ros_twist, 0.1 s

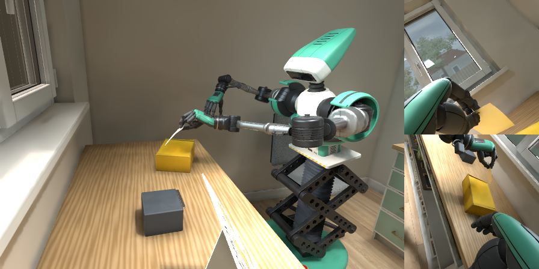R 415 -369 169, 0 1 -100, 77 64 0, 93, tips 15 -8 124, 21 101 125, 4 101 126, -12 102 122, -28 101 104. L 674 -90 195, 78 -25 -58, -55 18 -82, 0, tips 15 -39 124, 23 -51 125, 6 -52 125, -10 -41 59, -22 -40 54. Base. Camera 914 916 495, -30 -90 -31, -95 30 5

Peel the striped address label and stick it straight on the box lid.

right_twist: {linear: {x: 0.000, y: 0.000, z: 0.000}, angular: {x: 0.00, y: 0.00, z: 0.00}}
right_gripper: {position: 0.093}
right_thumb: {thumb_x: 0.000, thumb_y: 0.000, thumb_z: 0.000}
right_index: {index_x: 0.000, index_y: 0.000, index_z: 0.000}
right_middle: {middle_x: 0.000, middle_y: 0.000, middle_z: 0.000}
right_ring: {ring_x: 0.000, ring_y: 0.000, ring_z: 0.000}
right_little: {little_x: 0.000, little_y: 0.000, little_z: 0.000}
left_twist: {linear: {x: -0.026, y: -0.207, z: 0.013}, angular: {x: 0.03, y: 0.01, z: -0.17}}
left_gripper: {position: 0.000}
left_thumb: {thumb_x: 0.000, thumb_y: 0.000, thumb_z: 0.000}
left_index: {index_x: 0.000, index_y: 0.000, index_z: 0.000}
left_middle: {middle_x: 0.000, middle_y: 0.000, middle_z: 0.000}
left_ring: {ring_x: 0.000, ring_y: 0.000, ring_z: 0.000}
left_little: {little_x: 0.000, little_y: 0.000, little_z: 0.000}
cmd_vel: {linear: {x: 0.000, y: 0.000}, angular: {z: 0.00}}
